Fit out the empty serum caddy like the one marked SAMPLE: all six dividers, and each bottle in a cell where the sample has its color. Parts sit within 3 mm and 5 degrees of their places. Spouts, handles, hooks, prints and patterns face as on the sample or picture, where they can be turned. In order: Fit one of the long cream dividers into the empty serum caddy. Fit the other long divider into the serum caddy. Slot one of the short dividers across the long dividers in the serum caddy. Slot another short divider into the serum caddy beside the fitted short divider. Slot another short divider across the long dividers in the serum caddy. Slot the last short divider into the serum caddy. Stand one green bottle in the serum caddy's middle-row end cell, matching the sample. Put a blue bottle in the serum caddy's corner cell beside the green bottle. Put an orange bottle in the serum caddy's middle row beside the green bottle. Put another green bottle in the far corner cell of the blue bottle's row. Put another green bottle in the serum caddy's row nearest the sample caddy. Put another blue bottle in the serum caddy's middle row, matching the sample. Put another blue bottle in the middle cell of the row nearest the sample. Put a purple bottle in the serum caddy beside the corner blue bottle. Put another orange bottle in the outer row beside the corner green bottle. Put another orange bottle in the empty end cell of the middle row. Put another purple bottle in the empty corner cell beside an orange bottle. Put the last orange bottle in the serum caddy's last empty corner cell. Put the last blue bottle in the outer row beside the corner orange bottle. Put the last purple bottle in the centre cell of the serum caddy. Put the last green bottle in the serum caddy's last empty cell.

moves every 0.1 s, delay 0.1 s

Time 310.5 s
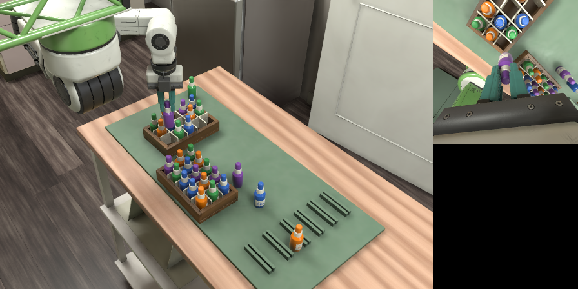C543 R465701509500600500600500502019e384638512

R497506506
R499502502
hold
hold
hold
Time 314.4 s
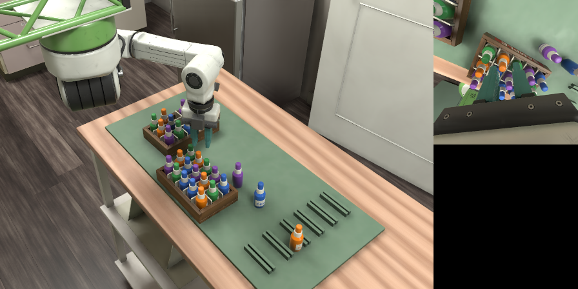C543 R494714482500600500598500478027e419655524

R546500451500510500500
R546500451500510499500
R546500451500510499500
R546499452500510500500
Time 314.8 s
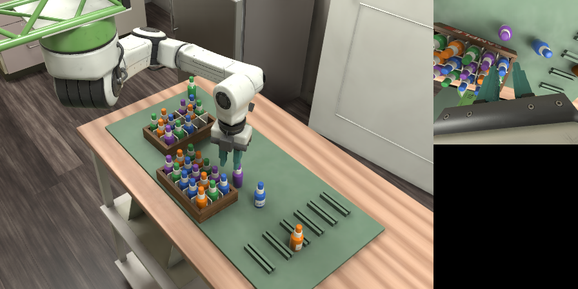C543 R513714461500600500593500464027e454659523

R546500451499511500500
R546500451499511499500
R546500451500510499500e560496463
R545500452500509499500e555494460
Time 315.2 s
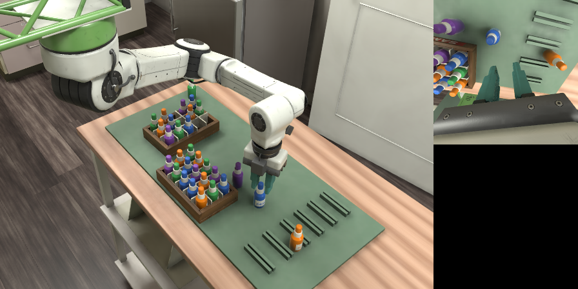C543 R533714441499600500587500450027e484661511

R543505455500508499500e547496459
R539510460500506499500
R527514473500504499500
R514514486499503499500
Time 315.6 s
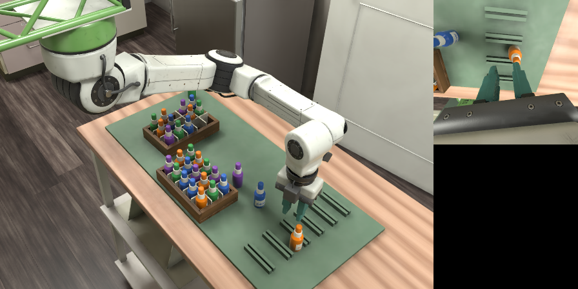C543 R550717423499600501581501441027e505659494

R505509496
hold
hold
R500499500500500500500
R500501500
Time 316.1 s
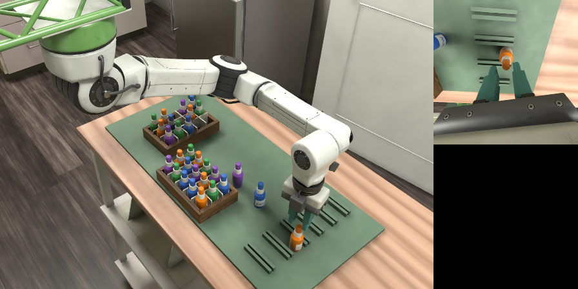C543 R553720421500600500580500440027e507661490

R501509501
R502518501
R501523501
R500522500
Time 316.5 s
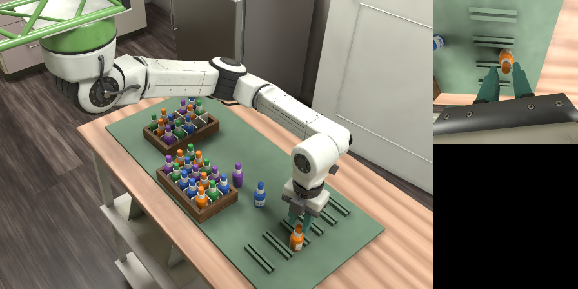C543 R553724421500600500580500440027e507663489

R500513500
hold
hold
hold
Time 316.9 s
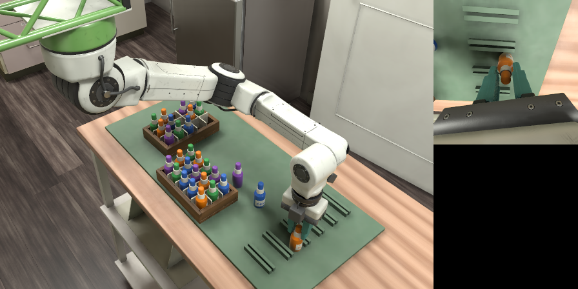C543 R553730421500600500580500440027e506666488

R500500500500500500474
hold
hold
hold
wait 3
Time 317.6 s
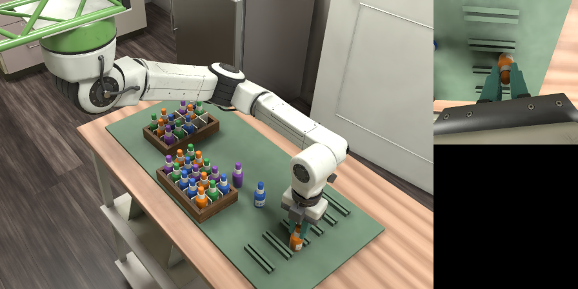C543 R553730421500600500580500440019e506666488

hold
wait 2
R499491500500499500500
R499480501500498500500
R496466508500493500500e500483511
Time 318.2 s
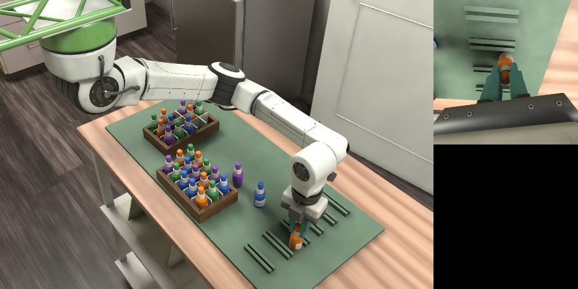C543 R553728421500600500580500441018e506666488

R491456518500487500500
R484453531500479500500
R479457542500472501500
R475465550500465501500e466486539
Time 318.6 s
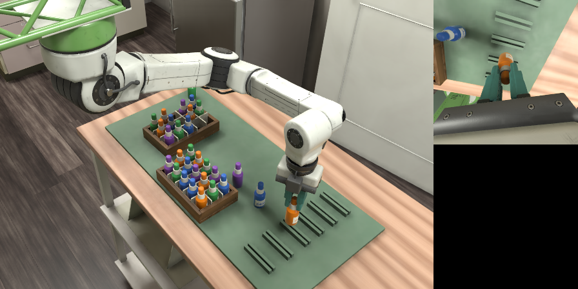C543 R548710430501600500592499461018e502659496

R472474555500460501500e459480542
R470482558501457501500e452480542
R470488559500456501500e446481539
R469494560500455501500e441490533
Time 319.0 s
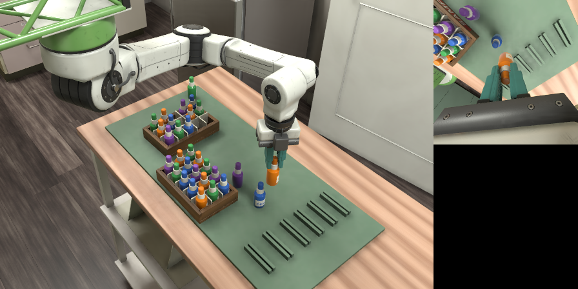C543 R536700454500600500598500519018e485652513

R469498561500455500500e437498526
R469500560500456500500
R470500560500456501500
R470500559500456501500
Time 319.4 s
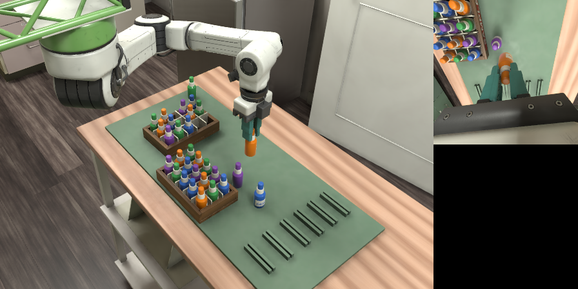C543 R523699479500600499566500575018e458650525

R469500559501457500500e443489507
R469499560501457500500e445483505
R469499561500457501500e450490500
R470500560500458500500e455500495
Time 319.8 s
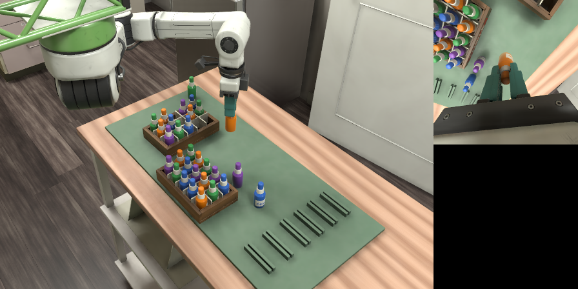C543 R510699505500600500508500600018e433648528

R470500559501462500500e461500494
R471502556501468500500
R474505551500475500500
R482508536500483500500
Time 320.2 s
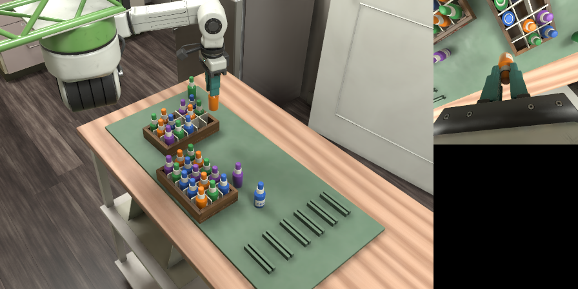C543 R497700529500600500456500590018e416648525

R490510520500490500500
R496507508501496501500
hold
R501500499500500500500
